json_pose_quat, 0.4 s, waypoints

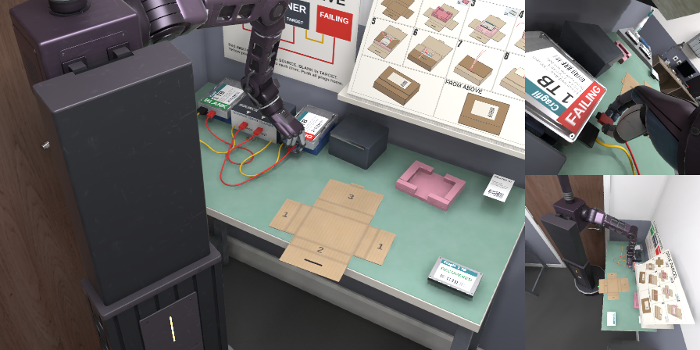R 119 -523 44, 0 0 -100, -92 -40 0, 10, tips 13 29 104, 20 52 105, 6 52 104, -9 36 47, -18 35 43. Base. Camera -960 296 1138, 62 -42 -66, -57 -82 -1
{"arm": {"position": [0.119, -0.523, 0.044], "rotation": [0.000, -0.837, 0.547, 0.000], "gripper": 0.010, "thumb": [0.013, 0.029, 0.104], "index": [0.020, 0.052, 0.105], "middle": [0.006, 0.052, 0.104], "ring": [-0.009, 0.036, 0.047], "little": [-0.018, 0.035, 0.043]}, "base": [0.000, 0.000, 0.000]}

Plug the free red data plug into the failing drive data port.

{"arm": {"position": [0.124, -0.533, 0.044], "rotation": [0.001, -0.835, 0.551, 0.000], "gripper": 0.000, "thumb": [0.015, 0.052, 0.093], "index": [0.018, 0.041, 0.101], "middle": [0.005, 0.040, 0.099], "little": [-0.018, 0.034, 0.043]}}
